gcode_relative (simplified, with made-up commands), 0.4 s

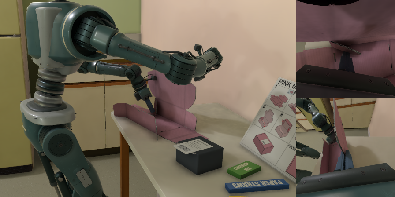R 510 -130 997, -2 82 -57, 100 4 2, 2. L 464 49 810, 37 -24 -90, -30 -95 12, 0. Base. Camera -373 -1259 1320, 51 82 -28, 85 -53 1

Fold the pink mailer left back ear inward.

T1 G91 G1 X0.0 Y0.0 Z0.0 A0.0 B0.0 C0.0 S0.0
T2 G91 G1 X9.4 Y-8.9 Z-0.6 A1.4 B0.2 C2.4 S0.8
